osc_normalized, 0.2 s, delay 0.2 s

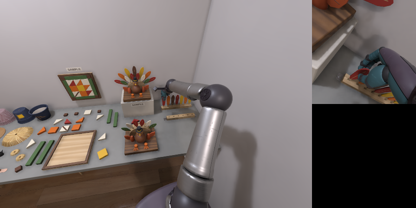R 703 -186 113, 7 -1 -100, 98 -18 7, 6, tips 15 36 124, 24 57 126, 6 57 125, -10 41 66, -21 39 59. Base. Head -20 40. Camera 23 124 681, 72 -26 -64, -34 -94 0

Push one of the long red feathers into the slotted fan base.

[0.000, 0.000, 0.000, 0.000, 0.000, 0.000, 1.00, 0.003, 0.010, -0.008, 0.000, 0.000, 0.000, 0.000, 0.000, 0.000, 0.000, 0.000, 0.000, 0.000, 0.000, 0.000, 0.000, 0.000, 0.000, 0.000, 0.000]
